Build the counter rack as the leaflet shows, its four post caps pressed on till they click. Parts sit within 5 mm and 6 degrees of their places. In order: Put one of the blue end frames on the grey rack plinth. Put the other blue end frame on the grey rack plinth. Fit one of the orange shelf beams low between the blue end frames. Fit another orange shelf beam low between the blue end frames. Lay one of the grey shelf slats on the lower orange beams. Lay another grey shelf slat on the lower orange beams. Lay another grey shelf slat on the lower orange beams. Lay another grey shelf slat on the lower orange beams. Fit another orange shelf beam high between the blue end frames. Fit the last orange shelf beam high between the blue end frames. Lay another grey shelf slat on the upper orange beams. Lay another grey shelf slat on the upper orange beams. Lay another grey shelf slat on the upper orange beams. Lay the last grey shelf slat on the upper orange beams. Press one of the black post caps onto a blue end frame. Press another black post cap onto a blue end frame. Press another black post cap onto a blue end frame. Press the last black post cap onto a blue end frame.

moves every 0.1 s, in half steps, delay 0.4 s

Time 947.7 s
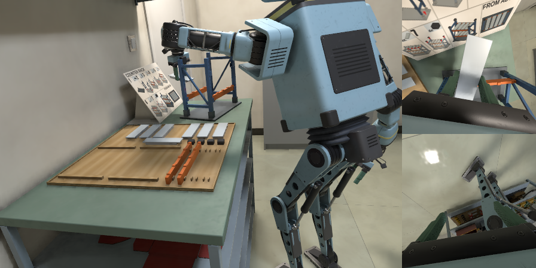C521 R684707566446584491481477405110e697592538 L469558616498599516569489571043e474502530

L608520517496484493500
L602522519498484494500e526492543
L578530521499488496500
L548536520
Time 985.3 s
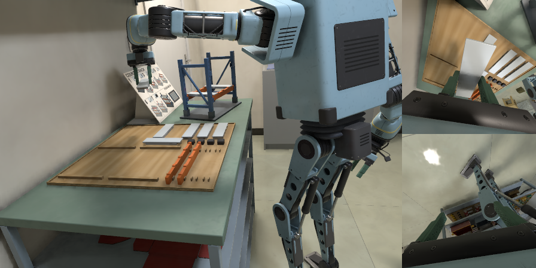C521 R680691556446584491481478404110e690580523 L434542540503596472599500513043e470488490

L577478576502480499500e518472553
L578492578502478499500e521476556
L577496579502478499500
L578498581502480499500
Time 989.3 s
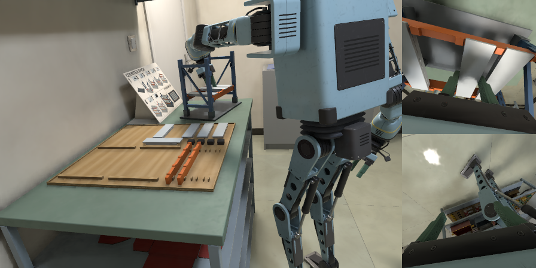C521 R680691556446584491481478404110e690580523 L508577616529594483551500586043e504508552

hold
hold
hold
L500474500
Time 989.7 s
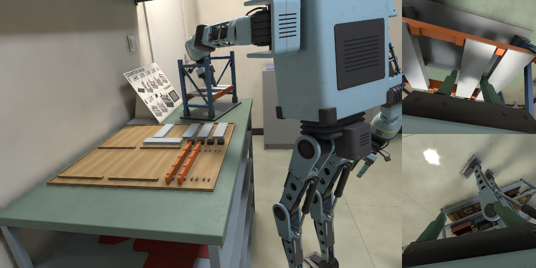C521 R680691556446584491481478404110e690580523 L508577616530594483551500586049e504508552

L500446500500502500505
L499420498501508502500
L499410496501514502500
L496398495503520503500
L492396491503524503500
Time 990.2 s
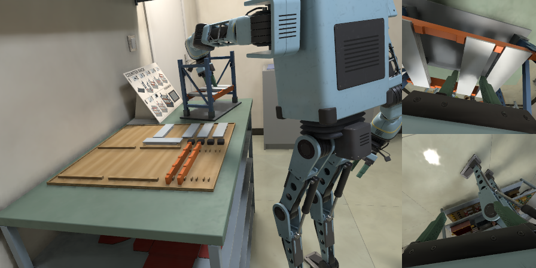C521 R680691556446584491481478404110e690580523 L508574616529594483551500586051e504507552

L483396480501524502500
L475400466501524502500
L461414450501524502500
L448434434501524502500
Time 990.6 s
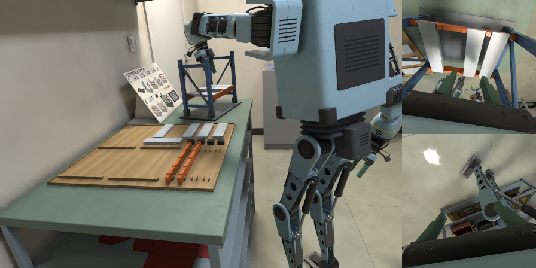C521 R680691556446584491481478404110e690580523 L507550615525595481563499578054e502493550

L437458422500524500500
L434478415500524500500
L433494413500522500500
L431504411500522503500e450492419
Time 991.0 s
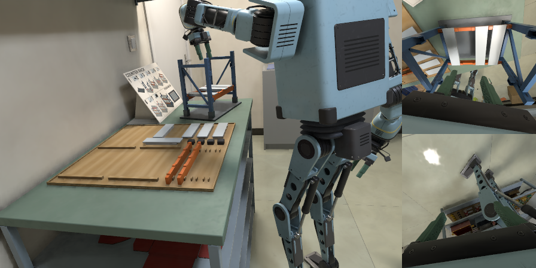C521 R681691556446584491481478404110e690580523 L499532605520596478576499565054e495482540

L431510411500524503500e456496419
L431510411500524500500e460504421
L430512413497524500500
L430512413498524501500
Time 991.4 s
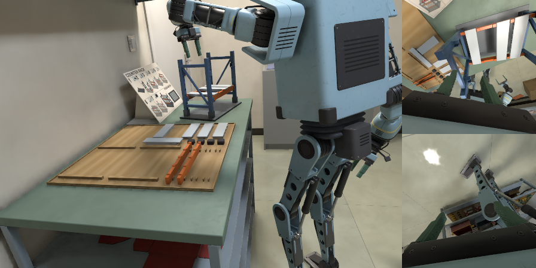C521 R680691556446584491481478404110e690580523 L486529588516596476585499553054e485480527

L433518413498524501500
L434526415497524500500
L436540420497524500500
L441554427498524501500
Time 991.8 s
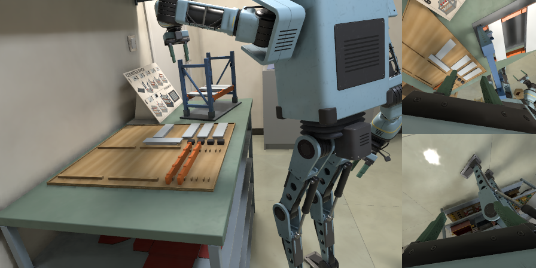C521 R680691556446584491481478404110e690580523 L469532566509596474594500534054e475481505

L450572437498522501500
L459586448497522500500e494526461
L471598465497524500500
L482604479497524500500
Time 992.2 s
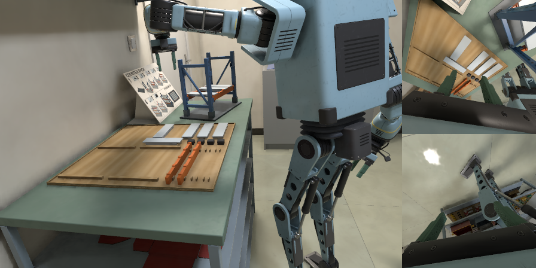C521 R680691556446584491481478404110e690580523 L455540548504596471599501516054e470487490

L491608489497524500500
L493610495497524500500
L496610498497522500500
L499606498497522500500
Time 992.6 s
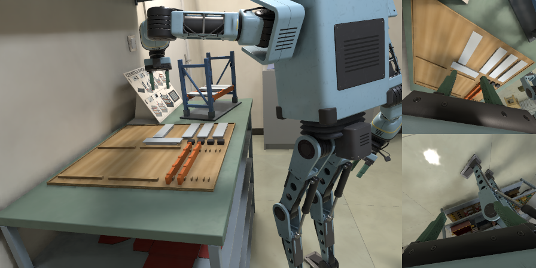C521 R681691556446584491481478404110e690581523 L449561540499595469600500499054e469494485

L499588493497516500500e501524523
L498566488
L498536491
hold
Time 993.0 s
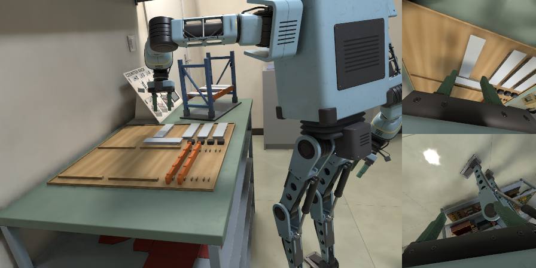C521 R680691556446584491481478404110e690581523 L448582539495594467599500483054e469500488

L500500500
hold
hold
L499508496
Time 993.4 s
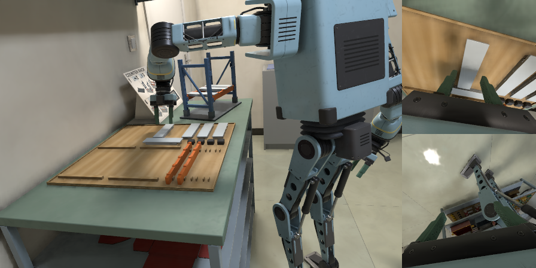C521 R680691556446584491481478404110e690581523 L448594537493594466598499478054e469504492

L498516494501502502500
L498520494
L498518494
L499520493
L499520493
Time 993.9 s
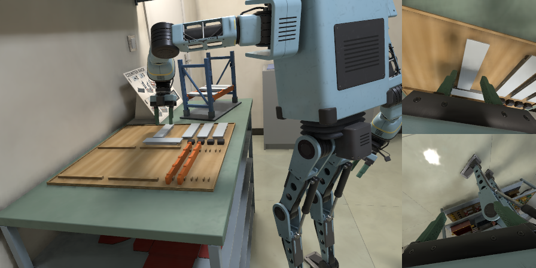C521 R680691556446584491481478404110e690581523 L447596536492594467598500478054e469505491

L499520496e502516496
L499516496e501518494
L499510496
hold
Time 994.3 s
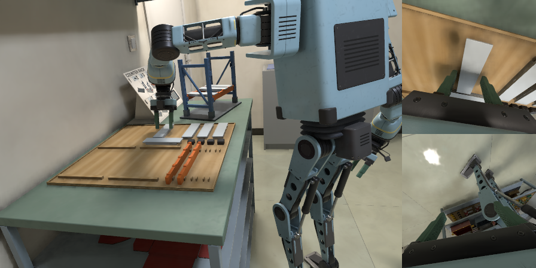C521 R680691556446584491481478404110e690581523 L447600535492594467597500478054e469507491

L500500500502500499500
L500500500502500499460
L500500500500500500460
L500500500500500500460
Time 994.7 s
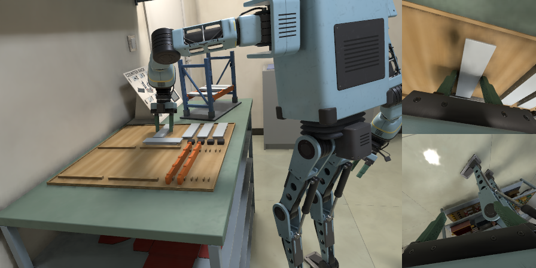C521 R681691556446584491481478404110e690581523 L447602534492594467597500478054e469509491

L500500500500500500490
L500500500500500500490
L500500500500500500490
hold
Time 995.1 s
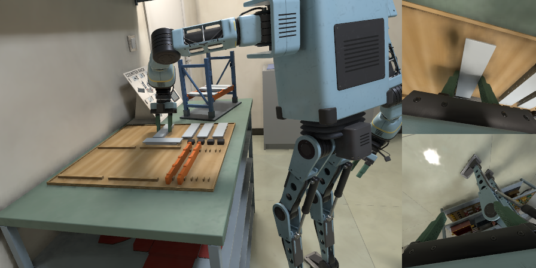C521 R680691556446584491481478404110e690581523 L447602534493594467597500478043e469509491

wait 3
L500480500
L500458500
L500442500
L502438499
L500442500
L500452500
L499474498
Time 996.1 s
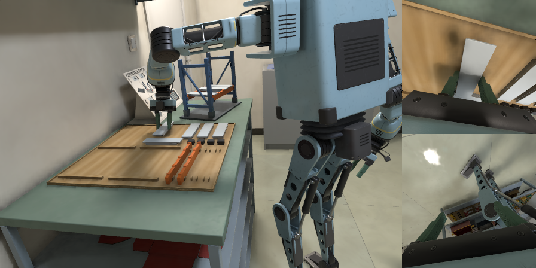C521 R680691556446584491481478404110e690581523 L447597534493594468597500478043e469506487

L500492500
hold
hold
L500498500
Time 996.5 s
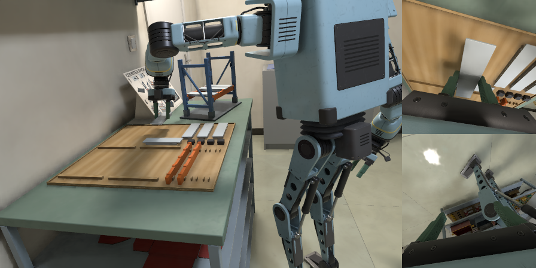C521 R680691556446584491481478404110e690581523 L447585534493594468597500478043e469503484

hold
B500499501
B502497504
B503494509
L500500503 B505490513
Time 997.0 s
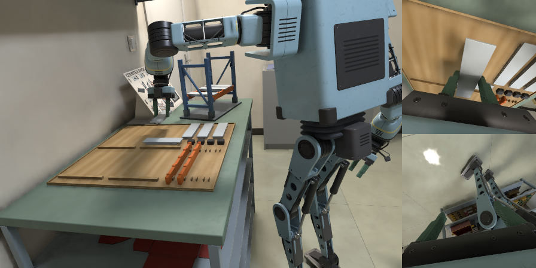C521 R680691556446584491481478404110e690581523 L447585534493594467597500478043e468503484

B507486518
B508483522
B510480526
B511477530
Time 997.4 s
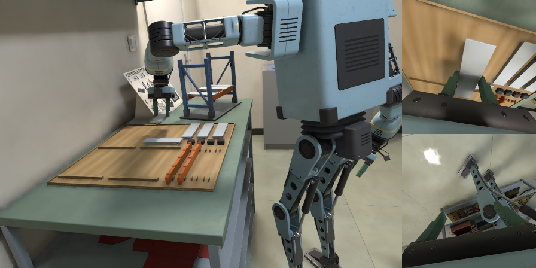C521 R681691558447584490482478404110e691581525 L447585533493594467598500479043e470503483

B513475534
B514473537
B515470540
B516468543
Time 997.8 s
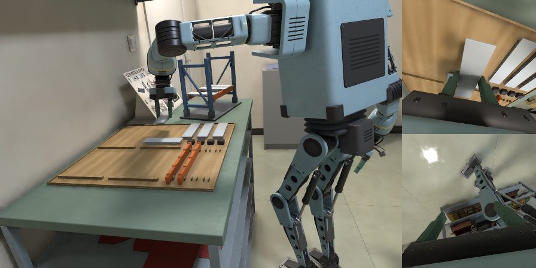C521 R682691571447584486490478403110e695581541 L451585528496594467599500486043e479503480

B517467546
B518465547
B519464549
B520463550
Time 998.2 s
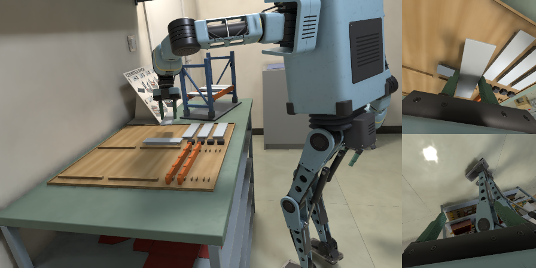C521 R683691588449584481499478403110e698581557 L457585522499594467600500496043e488503477

B520462551
B520462551
B520462551
B520463551
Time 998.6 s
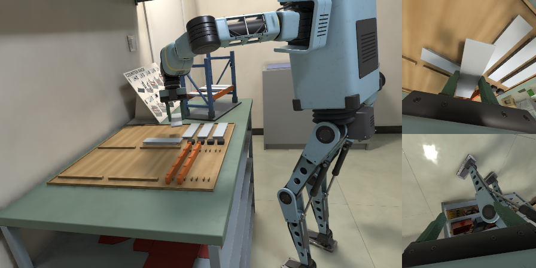C521 R680691615453584473515478404110e700581591 L468585514504594467599500513043e508503474

B519463550
B519464549
B518465547
B517467545
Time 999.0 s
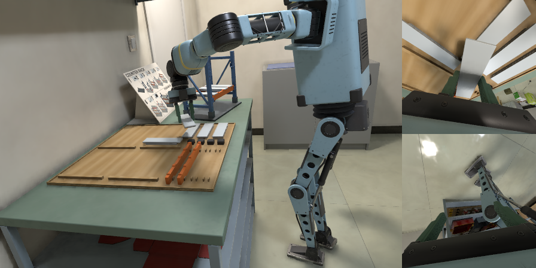C521 R673691641458584466530478407110e697581620 L480585508509594468596500528043e525503475

B516469542
B515470540
B514473537
B513475534
